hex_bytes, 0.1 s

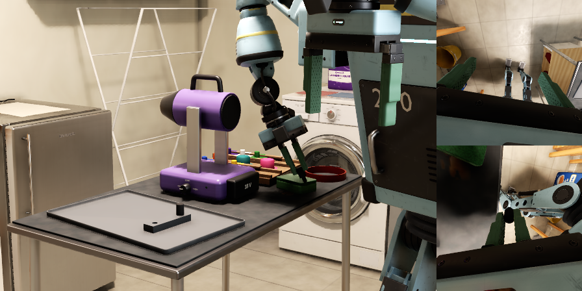R 203 392 1654, 42 89 -18, 87 -45 -19, 17. L 161 124 838, 0 100 0, -61 0 79, 110. Base. Camera 483, 0 20 98, 100 0 0

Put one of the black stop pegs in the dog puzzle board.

9288067D085E817854E96800800800800800800000800800800
